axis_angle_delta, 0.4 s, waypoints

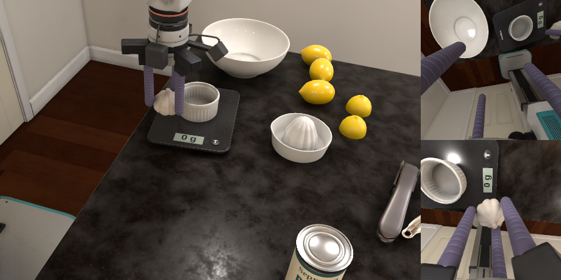R 585 37 115, -1 -1 -100, 82 -57 0, 53. L 579 282 298, 0 0 -100, 0 -100 0, 116. Camera 821 -586 602, -17 73 -66, 96 28 6

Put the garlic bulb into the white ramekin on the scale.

right position: 2.3 9.0 -0.4; rotation: 0.70 -0.71 0.00 0.6; gripper: 4.6
left position: 0.0 0.0 0.0
